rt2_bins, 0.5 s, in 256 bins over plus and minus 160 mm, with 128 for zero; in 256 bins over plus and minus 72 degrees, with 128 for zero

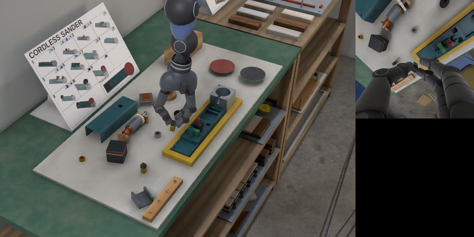R 692 -36 155, 11 8 -99, -88 -46 -14, 9, tips 0 -14 177, 15 21 178, -15 13 178. Base. Camera 438 1167 1158, 15 -76 -63, -98 -19 0

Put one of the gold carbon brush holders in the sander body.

0 69 46 121 133 122 105 255 128 128 128 128 128 128 128 128 128 128 128 128
